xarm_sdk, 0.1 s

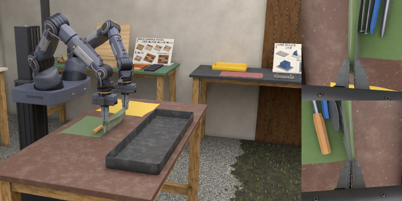R 512 -376 89, 1 0 -100, 100 -2 1, 2. L 514 -122 90, 0 0 -100, -100 1 0, 8. Base. Camera 1222 -1916 618, -29 92 -25, 95 30 1
right.set_servo_cartesian([512.0, -375.9, 89.5, 179.3, -0.2, 88.8])
right.set_gripper_position(16)
left.set_servo_cartesian([514.2, -122.0, 90.3, -179.8, -0.3, -90.6])
left.set_gripper_position(58)
base.move(0.0, 0.0, 0.0)

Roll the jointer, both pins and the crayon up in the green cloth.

right.set_servo_cartesian([486.7, -376.4, 103.4, 179.4, -0.2, 88.7])
right.set_gripper_position(32)
left.set_servo_cartesian([488.9, -121.3, 103.5, -180.0, 0.0, -90.6])
left.set_gripper_position(48)
